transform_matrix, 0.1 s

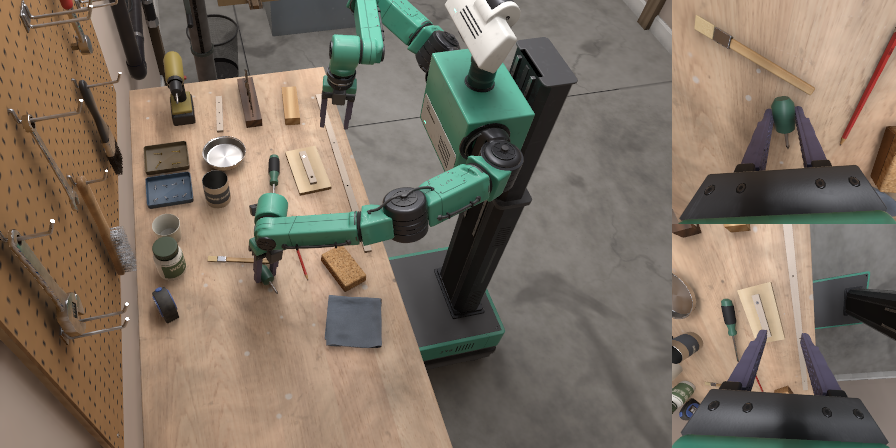R 359 -130 1052, 7 -2 -100, -97 25 -7, 50. L 602 191 897, 13 5 -99, -94 -32 -14, 30. Camera 648 963 2134, -16 -57 -80, -97 23 3
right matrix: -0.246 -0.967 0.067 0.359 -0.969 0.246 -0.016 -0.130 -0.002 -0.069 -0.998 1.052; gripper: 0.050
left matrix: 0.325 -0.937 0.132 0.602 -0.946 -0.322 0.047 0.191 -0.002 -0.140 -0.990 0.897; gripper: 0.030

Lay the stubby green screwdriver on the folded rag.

right matrix: -0.246 -0.967 0.067 0.359 -0.969 0.246 -0.017 -0.130 -0.001 -0.069 -0.998 1.052
left matrix: 0.325 -0.936 0.132 0.602 -0.946 -0.322 0.048 0.191 -0.002 -0.140 -0.990 0.913; gripper: 0.000
